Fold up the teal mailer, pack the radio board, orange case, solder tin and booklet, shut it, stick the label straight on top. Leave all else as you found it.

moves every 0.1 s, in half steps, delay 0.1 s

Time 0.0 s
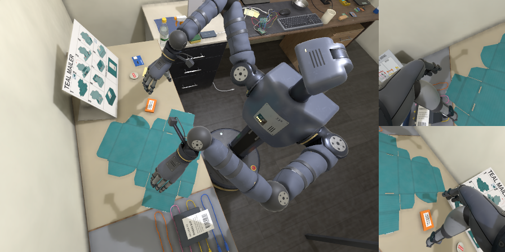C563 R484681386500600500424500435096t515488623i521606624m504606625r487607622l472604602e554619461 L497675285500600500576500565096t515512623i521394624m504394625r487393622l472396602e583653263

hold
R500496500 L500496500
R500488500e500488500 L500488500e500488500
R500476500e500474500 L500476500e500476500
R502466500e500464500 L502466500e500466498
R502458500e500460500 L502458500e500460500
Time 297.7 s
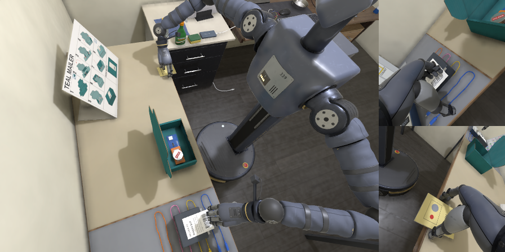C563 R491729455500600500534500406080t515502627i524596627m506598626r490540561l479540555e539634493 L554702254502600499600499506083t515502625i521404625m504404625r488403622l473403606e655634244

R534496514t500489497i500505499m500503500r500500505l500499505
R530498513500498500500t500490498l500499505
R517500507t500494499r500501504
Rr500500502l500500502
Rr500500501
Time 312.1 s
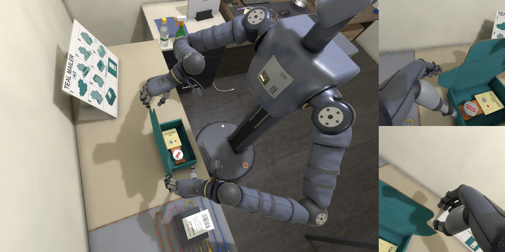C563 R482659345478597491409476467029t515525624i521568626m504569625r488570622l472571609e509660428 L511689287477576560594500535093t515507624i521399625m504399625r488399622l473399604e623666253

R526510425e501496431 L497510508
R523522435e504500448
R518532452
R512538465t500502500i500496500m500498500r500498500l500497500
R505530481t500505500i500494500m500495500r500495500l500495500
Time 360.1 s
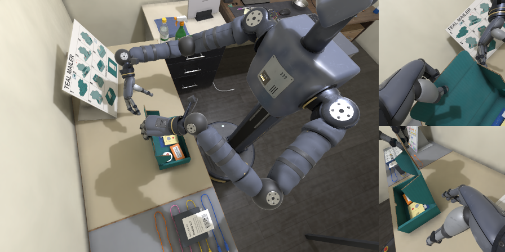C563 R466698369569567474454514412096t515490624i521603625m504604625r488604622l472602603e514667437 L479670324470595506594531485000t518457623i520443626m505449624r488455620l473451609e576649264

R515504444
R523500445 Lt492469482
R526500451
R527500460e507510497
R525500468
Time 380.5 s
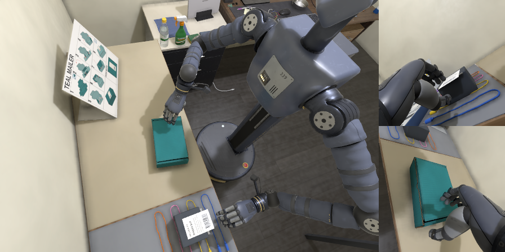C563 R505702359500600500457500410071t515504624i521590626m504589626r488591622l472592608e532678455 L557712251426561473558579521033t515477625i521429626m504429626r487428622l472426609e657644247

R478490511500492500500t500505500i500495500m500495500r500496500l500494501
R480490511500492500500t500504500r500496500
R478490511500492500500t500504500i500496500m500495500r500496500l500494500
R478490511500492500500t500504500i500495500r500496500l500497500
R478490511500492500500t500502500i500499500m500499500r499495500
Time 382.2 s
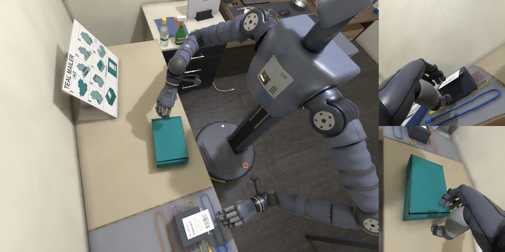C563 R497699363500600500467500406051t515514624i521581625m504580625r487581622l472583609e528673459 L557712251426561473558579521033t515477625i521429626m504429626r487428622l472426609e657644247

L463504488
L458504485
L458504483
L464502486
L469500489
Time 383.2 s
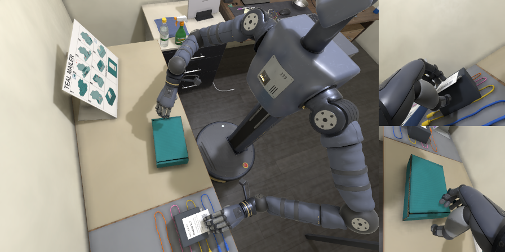C563 R497699363500600500466500406052t515514624i521581625m504580625r487581622l472583609e528673459 L544713246426561473558579521033t515477625i521429626m504429626r487429622l472427609e652651248

Li500506500m500506500r500505500l500505500
Lt500495500i500506500m500506500r500505500l500505500
Lt500495500i500506500m500506500r500505500l500505500
Li500506500m500506500r500505500l500505500
Lt500495500i500507500m500506500r500505500l500505500
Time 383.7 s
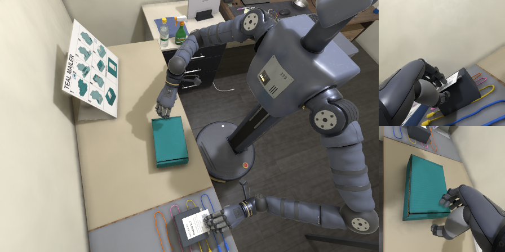C563 R497699363500600500466500406052t515514624i521581625m504580625r487581622l472583609e528673459 L544713246426561473558579521014t515468625i521440626m504439626r487438622l472436609e652651248

Lt500495500i500507500m500506500r500505500l500505500
Lt500495500i500507500m500506500r500505500l500506500
Lt500495500i500502499m500501499r500505500l500506500
Lt500494500r500505500l500506500
Lt500495498i500506498m500503498r500510500l500509500
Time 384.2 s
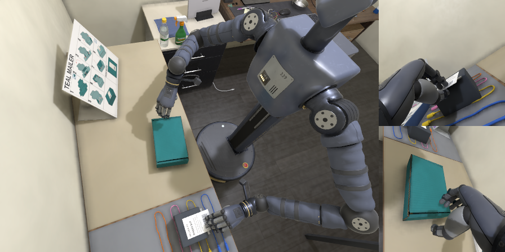C563 R497699363500600500467500406052t515514624i521581625m504580625r487581622l472583609e528673459 L544713246426561473558579521006t515465625i521445627m504444626r487444622l472443609e652651248

L498500500t501492497i499510498m500505499r500508500
Lr501502499
Lt501491497r501504498
R498500500500498500500t500504500i500496500m500496500r500495500l500497500 L500502500502500498500i500506498
R496500499500494500500t500505500i500495500m500495500l500496500 L502492500t501490497r500501500
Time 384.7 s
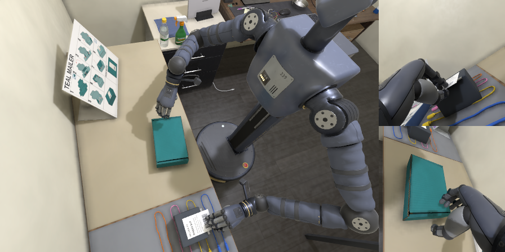C563 R497699363500600500467500406051t515514624i521580625m504580625r487581622l472583609e528673459 L544712246425561473557579520002t515464625i521448626m504446625r488450622l472451609e652651248

R492500497500490500500m500495500r500495500l500496500 L504480501t501489497i500506498m500503499
R490500496498486500500t500504500i500496500m500495500r500494500l500496500 L506470503500500502500t501489497i499508498m500503499r500502499
R492500497498486500500t500503500i500496500m500495500r500494500l500496500 L510460504499500504500t501489497i499508497m500503499
R494500499500486500500t500503500i500496500m500495500r500494500l500496500 L512450504499500504500t501489496i499508497m501504498
R492500499500486500500t500503500i500496500m500495500r500494500l500496500 L510446504497500506500t502488496i499509497m501505498
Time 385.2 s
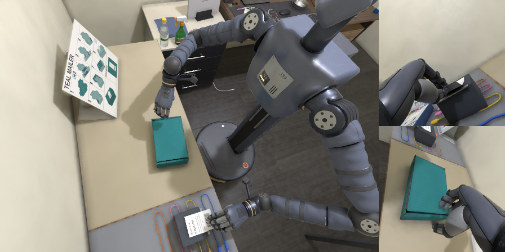C563 R495699362500600500477500403038t516520624i521573625m504572625r487571622l472576609e527672458 L545704246425560473556580520000t515460624i521450626m504448625r487452621l472451609e654646247

R490500496500486500500t499503500i500496500m500495500r500494500l500496500 L512440504496500510500
R490500496500486500500t499503500i500496500m500495500r500494500l500496500 L511432508496500510500i499510496
R490500498500488500500t500503500i500496500m500495500r500494500l500495500 L494434527497502508500
R492500499500488500500t500504500i500496500m500495500r500494500l500495500 L470440548499502506500
R492500497500486500500t500504500i500496500m500495500r500494500l500495500 L448448563499504504500t502487495i499507497m500505497r501501500e476526498
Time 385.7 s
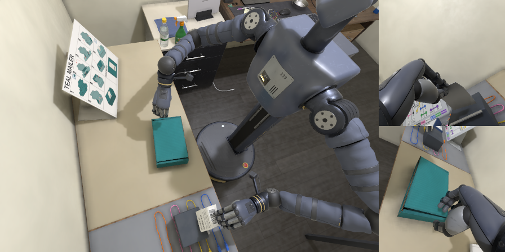C563 R492699362500600500490500400027t515524624i521567625m504564625r487562622l472570609e524670456 L545687251421554472551584518000t515461624i521452625m505448625r487452621l472451609e657636245

R488502498500486500500t500504500i500496500m500495500r500494500l501494500 L432452572500504502500e464544498
R488502498500486500500t500504500i500496500m500495500r500494499l501494500 L427452576500504502500
R490500496500486500500t500504500i500496500m500495500r500494499l500494500 L429454578500506502500i499505498
R492500497500488500500t500504500i500496500m500495500r500495500l500494500 L433458580500506502500
R492500497500488500500t500504500i500496500m500495500l500494500 L436462583500504502500e425564514
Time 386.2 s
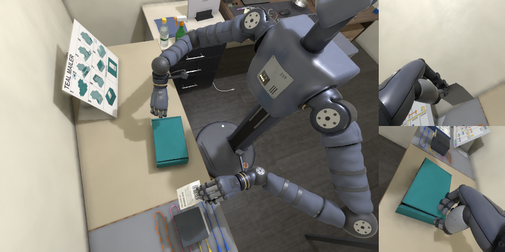C563 R490699361500600500504500400014t515530624i521561625m504557625r487553621l472561609e522669453 L527674271418552475550585516000t515461624i521452625m504449625r488453621l472451609e647648246

R492502499500486500500t500504500i500496500m500495500l500494500 L439472590500504502500e416564521
R490502498500486500500t500505500i500496500m500496500l500495500 L442484596500506500500e414566533
R490500496500486500500t500505500i500496500 L452500600500506500500e418566544
R492500497500488500500t500505500i500496500 L461514603498506502500e423564551
R496500499t500505500i500495500 L471526605e436564559
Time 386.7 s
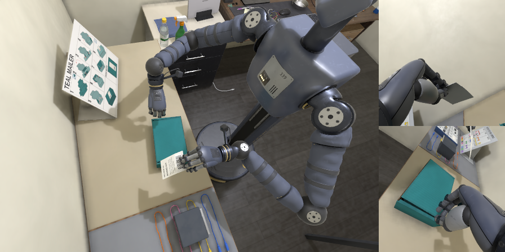C563 R487699360500600500517500401001t515537624i521555625m504551625r487551622l472553610e520668450 L511670298417551479550586513000t515461624i521452625m504449625r488453621l472451609e624667253

R498498500500498500500t500505500 L482538602500504502500e449560565
Rt500505500 L490548602500506502500e461556567
R502500500t500507498i500496499m500498499 L493554598500506500500e469552568
Rt502516493i500490496m500496497 L495556596500504500500e473546569
Rt501509497i500494498m500497499 L496554590500504500500e477538567
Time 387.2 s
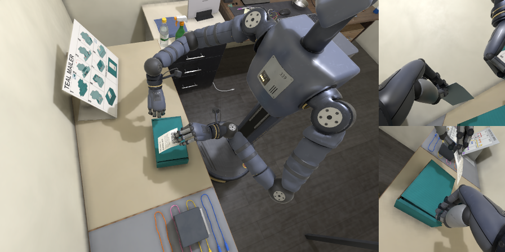C563 R487699360500600500519500402000t515542624i521552626m504550625r487551622l472553610e519668449 L506682326416550482549586510000t515461624i521452625m504449625r488453621l472451609e610683271

Rt500502499i500497499m500499500 L497550568502504500500e486528552
Ri499497499 L497544542e493518533
L499526518500502500500
L501508504
hold
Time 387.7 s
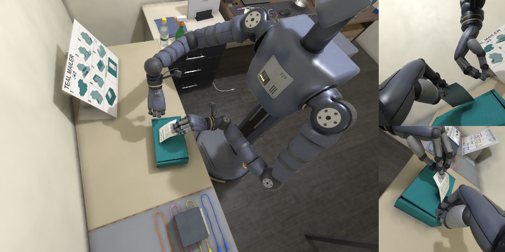C563 R487699360500600500519500402000t515541624i521552626m504549625r487551622l472553610e519668449 L505692340415550484549587509000t515461624i521452625m504449625r488453621l472451609e606690284

hold
L486500498510494502500
L476502496518488503500
L488508500516490503500i499505498m500506497
L504514501508494501500
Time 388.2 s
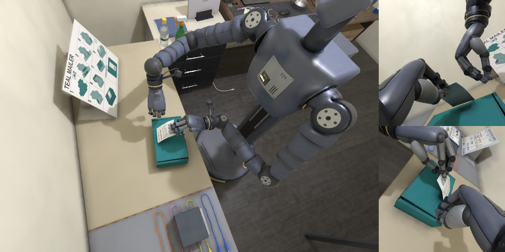C563 R487699360500600500519500402000t515541624i521552626m504549625r487551622l472553610e519668449 L502693339415550484547586519000t515461624i521452625m504449625r488453621l472451609e605692287

L516520501504498501500
R503500494 L520522503
R507508469 L520526503
R513516441 L518530503
R518522422 L516532501
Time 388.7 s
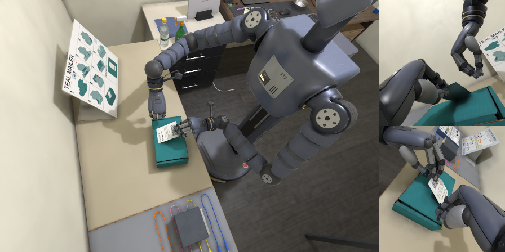C563 R488701356500600500519500402000t515541624i521552626m504549625r487551622l472553610e519669447 L507699340415550484547586522000t514461624i521452625m504449624r488453621l472451609e608694289

R521526418500502502500 L514530500
R520532438 L512526502e504500503
R514536464 L510524504e502500502
R506534485 L504514503
R503530494
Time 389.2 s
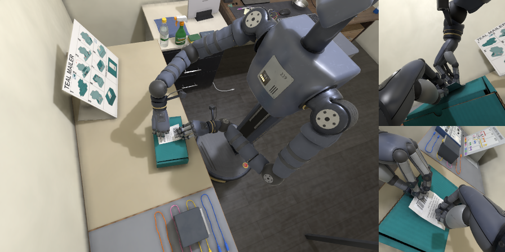C563 R493709339500600500518500402000t515541624i521551626m504549625r487551622l472553610e519673433 L510707341415550484546586522000t515462624i521452625m504450624r488452621l472451609e611694290

R500520500 L500500500500500500500i500503499m501504497r500502499
Ri500501500
Rt502515495i499495498m500498499
R499518504t504524490i499490496m500495497 Lm500504498r501504498
Rt504528486i499487494m501494496 Lt501489496i500502499m500503498r500503499
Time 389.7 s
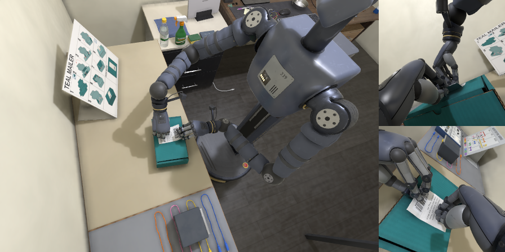C563 R493710338500600499518499402000t513542624i521548624m504549625r487551622l472553610e519674432 L510707341415550484546586522000t515462624i521452625m504450624r488451622l472451609e611694290

R500514500t505527487i499488494 Lt500496499i500501500m500501500r500501500
R498512498502498500500 L502500500t500501500i500499500m500499500r500499500l500499500
L520498503t500502500i500497501m500498500r500498500l500497500
L541498507500500498500t500503500i500495501m500496500r500496500l500496500
L555502511499502492500t500503499i500491502m500495500r500495500l499495500
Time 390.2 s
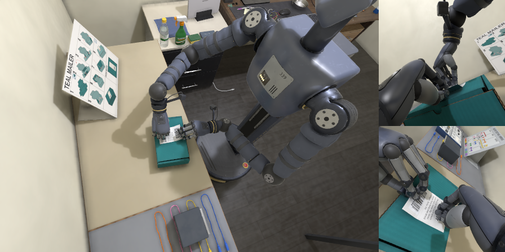C563 R493710338500600499519499402000t513544623i521548624m505550625r487551622l472553610e519674431 L513707341415550484547586522000t514466625i521453625m504448624r487449622l472450609e612695290

R501508504t505524489 L557510511496504485500t501505499i500486502m500493501r500489500l500487500
Rt505524488 L555524511494508473500i500487501m500494501r500492500l500489500e532496479
L549536510493512465500t501506500i500494499m500495501r500494500l501493500e524492475
L527540506495510471500i500495499l501497500
R499502504 L506546501495506481500t499512502i500497499
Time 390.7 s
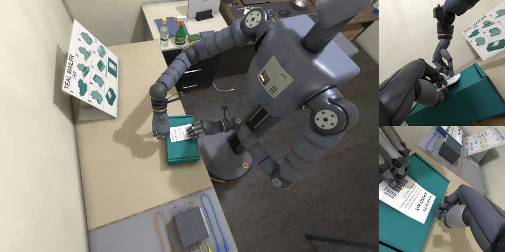C563 R493711338500600500519500402000t514545623i522550625m505550625r487551622l472553610e519675431 L526712344426566487564575515004t517459621i521441626m504440625r487439622l472437609e621694285

R510502512 L488554496498502489500t499519505
R519500521 L477562494t499525506i501501499
R523502524 L477562492497500493500t499530508i501503499
R521506522 Lt500535508i501504499m500504499r500502499
R520506513 Lt500539508i500505498m500505499
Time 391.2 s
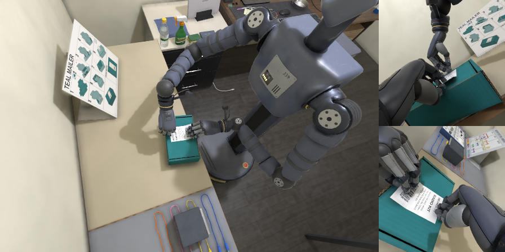C563 R500710343498600500519500402000t514545623i522550625m505550625r487551622l472553610e521675436 L527714345429569488568572514001t515451618i521435626m504435626r487437622l473436609e620694285

R523504510t504516493i498490496m499495498 Lt501541508i500506498m500506499
R475508494t502507497i499496498m499497499 L488506498500500498500t502543508r501502499
Rt501499500i500499500m499500500 Lt503545507
Rt501499500i501499500 Lt502541504i499502500m500502499
Rt501500499 Lt502537503i499498501m500498500r500499500
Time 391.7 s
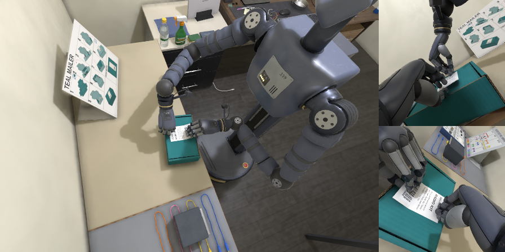C563 R499711343500600500519500402000t513543623i521550625m504550625r487551622l472553610e522676438 L525712345429570489569571514006t516462621i521441624m504441625r488439621l473436609e620694285

R502502498 Lt501536503
L500524498t501536503
L500522498t501536503
L500520498
Lt500535503
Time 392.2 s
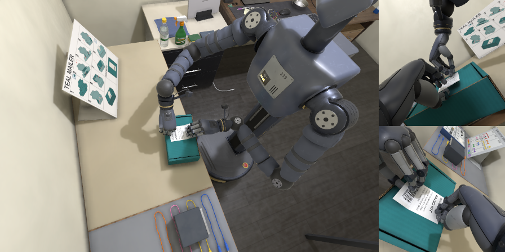C563 R500711343499600500519500402000t514541623i522550625m504550625r487551622l472553610e522676438 L524711344429570489568572514012t518465622i521439625m504439625r488438621l473436609e620694285

R498502502m500499500 L500518500t499534503
Lt498534503
L502516500
L502516500
L500514500t497532503
hold
Rt501503500 Lt497531502
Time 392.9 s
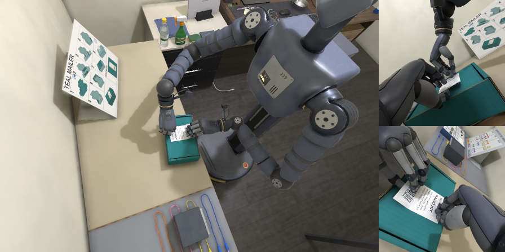C563 R500711343499600500519500402000t514542623i522551626m504550625r487551622l472553610e522676438 L524710344429569489568572514015t517468623i521439625m504439625r488438621l473436609e620694285

Ri499499499 Lt496530502
hold
hold
R498506500 L502508498t496533501i500496500m500497500r500497500l500497500
R498508500 L502496498t495533501
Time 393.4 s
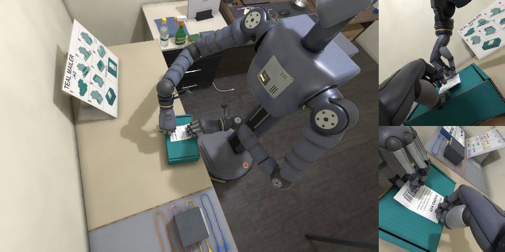C563 R500711343499600500519500402000t514542623i522551625m504550625r487551622l472553610e522676438 L524710344429569489568572514016t517470624i521439625m504439625r488438621l473436609e620694285

R498508500t502507498i499495499m500498499 L506490499t495532500m500497500l500497500
Rt503517493i499490496m501496497 L512490500e501496494
Rt504526487i498485493m501493496 L520492501t497520499
Rt504523489i498487494m501494497 L530494503t499500500i500501500
Rt504522489 L540498504t501492499
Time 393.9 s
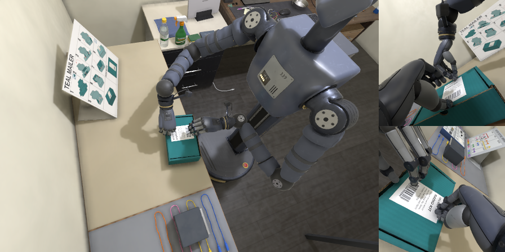C563 R499711343500600499519499402000t513546622i522549625m504550625r487551622l472553610e522676438 L528705345430570489569571514039t513490626i521435625m504435625r488435621l473433609e621693284

Rt505522489i498487494 L545500507t502500498m500501500r500501500l500501500
Rm501493496 L543498507t502498498
L540500506t501492499e523498496
Ri494493496 L526502504t500485500
Rt503517491m500493497 Lt500486500
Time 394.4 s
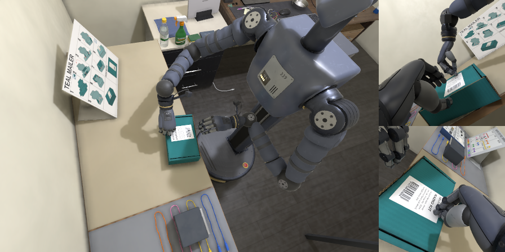C563 R499711343499600500519500402000t515551621i525545623m505550624r487551622l472553610e522676438 L539705347430570488569571514031t515482624i521436625m504436625r488436621l473434609e628694284

Rt502510495i496495497m500495498 Lt500497500i500502500m500501500
Rt502501499i500498500m499497500 Lt500498500i501500500m500500501
Rt501493502i502503502m499500501 Lt500497500i500501500m500501500
Rt500493501 Lt501490498i500503499m500502499
Lt500498500i500501500m500500499
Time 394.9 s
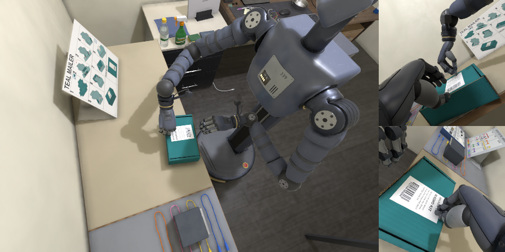C563 R499711343499600500519500402000t513549621i522547625m503550625r487551622l472553610e522676438 L539705347430570488569571514019t515471624i521437625m504437626r488436621l473434609e628693284

Ri501504501 L498502498i500499500m500499500
Rt499494501
Ri502505501m499502502 L498502500
Rt499494501
Ri502506502
Rt498495500i502506502 L502514502t500498500r500502500l500502500
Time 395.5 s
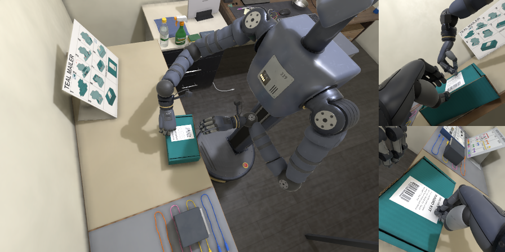C563 R500711343499600500519500402000t513546620i523547624m503548624r487551622l472553610e522676438 L539705347430570488569571514019t515470624i521437625m504436625r488436621l473434609e628693284

Ri503506502m499504502 L503538505498502500500t500493498i500503499m500502499
Rt498494501i503506502 L505552505t500499500i500499500m500501500r500502500l500502500
Rt497495501 L502554502498502498500t500496499i500502500m500501500
L494550501t501493498i500503499m500502499l500501500
L484542499t501488496i500506498m500503499e487502504
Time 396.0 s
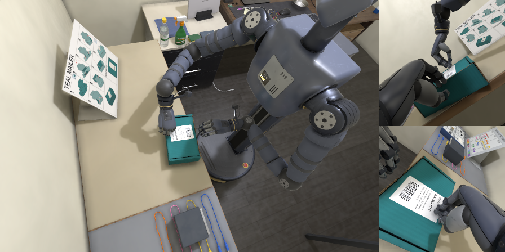C563 R499711343499600499519500402000t512543619i524548625m502550625r487551622l472553610e522676438 L540717348430571488570571512013t515466623i521438625m504438625r488438621l473436609e630694285

R512508504i500504501 L484528497t500503501i500499501m500500501e486502502
R527508510i500503501 Lt500502501i500499501m500500501
R542510515502502498500t499503499i499500500m500500501 Lt499509503i500498502
R550510518502502498500t500513495i498493497m501497499
R558512517501500496500t503523490i497487494m501493497 Lm500494502
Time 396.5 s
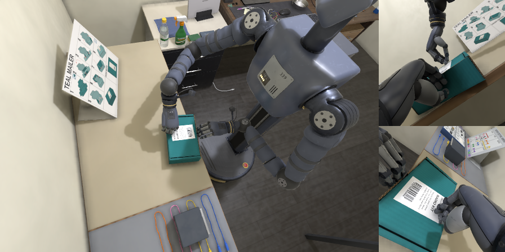C563 R504711346497600500516500401000t511545619i523548625m501552626r487551622l472553610e524677443 L539721348430571488569571512006t515466624i521442625m504447622r488438621l473436609e629694285

R563512514501500494500t503520491 Lm500490504
R571514511t502509497i498498499m502493497 Li501492502m500489505
R582516509t500494503i499506502m503495498 L481504495i501489503m500485507r499498502
R592518509t499484507i500509503m502498499 Li501485504m499482509r499496502
R600522506 Li501482505m499478510r499495503
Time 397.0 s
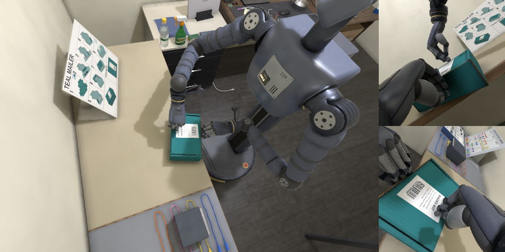C563 R509710350492600499513500401000t512556615i522545623m501552626r487551622l472553610e527677448 L542721348430570488569571512000t515468624i520452621m505455617r488443620l473436609e630694285

R498502498500500500500 L498500500500500500500i502477506m499475511r499493503
R487504492t498488505 Li502473507m499470512r499491503
Rt498488505i501505502 Li502478504m500475507r500496501
Rm501499499 Li500494501m500495501r500501499
R500498502t497488504i502505503 Li500499500m500505498
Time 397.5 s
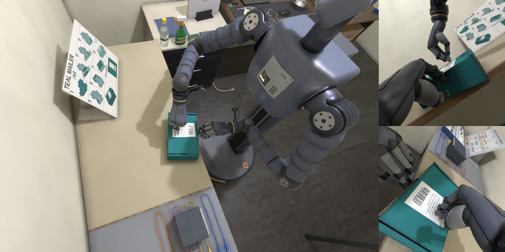C563 R510710350491600499512500401000t513553617i522546623m502552626r487551622l472553610e528677449 L542721348429569488568572513025t515468624i522428627m504427629r487435623l473436609e631694285

Li500503500m500511497
R498490500t496488504 Li499509499m500509497r500501500
R498476500 Li499510498m500506498
R494468499i502505501m501499499 L492500497
R488468496 L481500495m500501500
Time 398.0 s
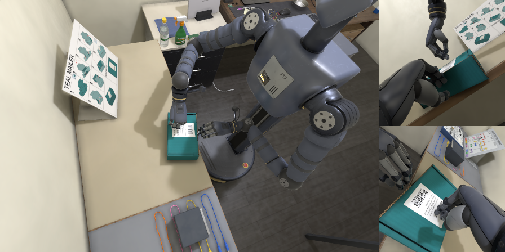C563 R509705350492600499512500401000t513552616i523547624m503551625r487551622l472553610e526676449 L541721348430570488569571512015t515468624i521438625m504439625r487438622l473436609e631694285

R486476496i502505502 L469500493i500501500
Rt496489503 L465500490
Ri502505502 L465500490e474498496
R498500500t495483505i502506502m501500500 L467502493
Rt495482505 L465500492
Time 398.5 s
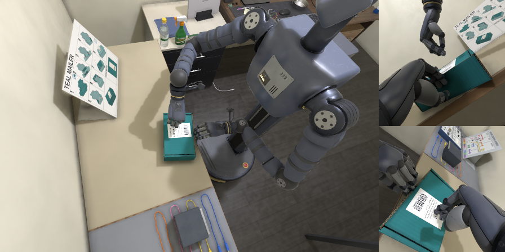C563 R508702350492600499512500401000t514551616i524548625m503551625r487551622l472553610e524675448 L533721346429570488569572512013t515468624i521439625m504440625r487438622l473436609e626694285

Ri503507502 L465500490
L479498495
Rt500494501i500501500 L506494501m500498500
R502500500t502494501i498499500 L523490506
Rt503505499i497494498m500498499 L529488507
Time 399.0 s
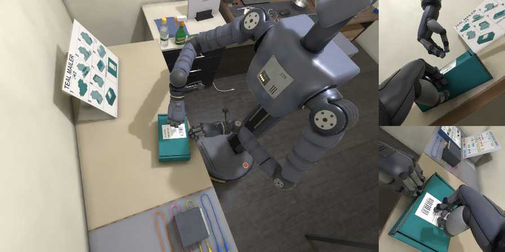C563 R507702350492600499513500401005t510531621i525551626m504551625r487551622l472553610e524675448 L530720345430570488569571512014t515468624i521439625m504438625r487438622l473436609e624694285

Rt504517495i497490496m500495497 L523490506m500501500
Rt505525491i497486494m500493496 Lm500501500
Rt504519493
Rt502507498i497498499m501497499
Rt501497502i498503501m501499500
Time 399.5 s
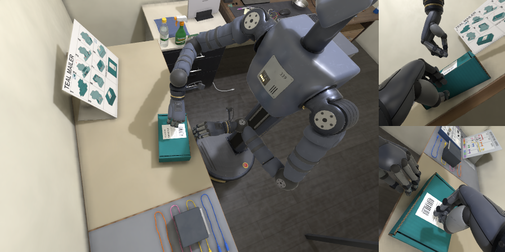C563 R507702350492600499513500401000t513544618i524543623m503549624r487551622l472553610e524675448 L533718346429570488569571512014t515468624i521439625m504439625r487438622l473436609e626694285

R510508504501502496500t500490504i498506502m501501501 L506494491t500502500i500497500m500498500r500498500l500498500
R527522510500504488500 L514482474e511484471
R533530511500504486500 L519472456t500505500i500495500m500495500r500496500l500495500e517474456
R525534510501502492500t501502500i500498500m500499500 L518470448e522470451
R515532504501502496500t503514495i499492497m500496498 L515470442t500506500i500495500m500494500r500495500l500494500e522466449
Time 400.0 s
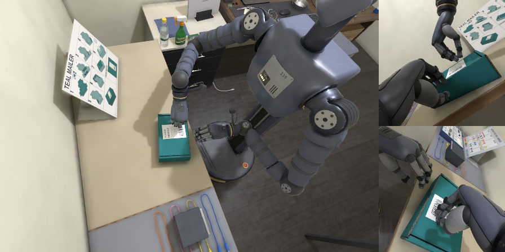C563 R513707352499600500510500401000t513535622i522549625m504550625r487551622l472553610e527676450 L536714339430570488569571512021t515471624i521435625m504436625r487435622l473433609e628691279

R506526501t504523490i498487494m500493496 L512470439t500504500l500496500e523462447
R502516500 L510472437t500505500i500495500m500495500r500494500l500495500e523458447
R500506500t502511496i498496498m500497498 L508472436
R500494500t502501500i499503501m500499500 L508470435t500506500i500495500m500495500r500494500l500495500
R500480500t501493502i500507502m500502501 L510472435t500504500i500496500
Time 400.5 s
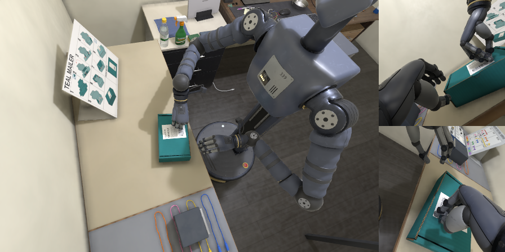C563 R514712352500600500509500400000t513542620i523544624m504548624r487551622l472553610e529678451 L539706321430570488569571512034t515477624i521429625m504429625r487428622l473426609e635680265

R500476486t501493502 L508472435t500506500i500494500m500494500r500495499l500494500
R502484460 L508472436
R506496448t501502500i499498500m500499500 L508472436t500506500i500495500m500495500r500495500l500494500
R505508456t502514496i498492497m501496498 L510472437e524434463
R502518474t503523491i498487494m501494497 L508478451l500498500
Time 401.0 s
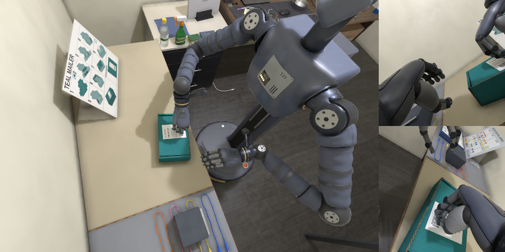C563 R515708344500600500510500400000t514537622i522549625m504549625r487551622l472553610e527679444 L542698303430570488569571512049t515485624i521421625m504421625r487421622l472418610e643664253

R502520490 L503490480i500499500m500499500
R500514500t502510496i497494497m500497498 L500498498
R500506502t501499500i497502500m500499499
R500494500t500490503i497505502m500501501
R500482500m500501501
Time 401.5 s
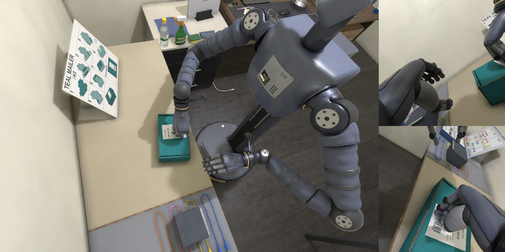C563 R515712342500600500509500400000t513543620i523547624m504549624r487551622l472553610e528680441 L543696299429570488569571512052t515487624i521420625m504420625r487419622l472417610e646657249

R488478498i500502501
R468484495t501502499i500498499m500499499
R451492492t502514495i499492497m500496498
R443494491t503523490i498487494m500493496
R451500492
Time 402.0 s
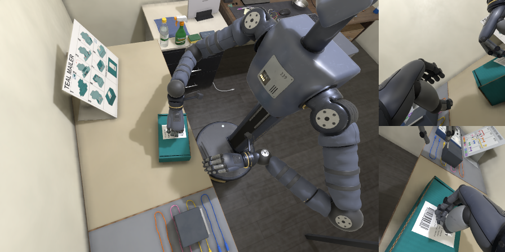C563 R507708341500600500509500400000t514540621i522548625m504548624r487551622l472553610e524678439 L543696299429570488569572512052t515487624i521420625m504420625r487419622l472417610e646657249

R468512495t502510496i498494497m501497499
R484520497t501498501i497501500m501500500
R494518499500500500500t500490504i498505502m501502501
R500514500t500490503
hold
